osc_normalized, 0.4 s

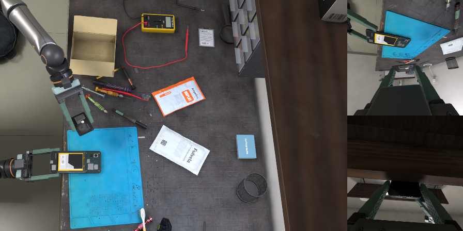R 531 -206 0, 93 1 36, -1 100 0, 77. L 613 -120 149, 38 -72 -58, 89 46 0, 49. Camera 652 -666 1574, 16 37 -91, 99 -5 16

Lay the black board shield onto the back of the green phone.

[0.000, 0.000, 0.001, -0.001, 0.015, -0.001, -1.00, 0.000, 0.000, 0.000, 0.000, 0.000, 0.000, -0.17]
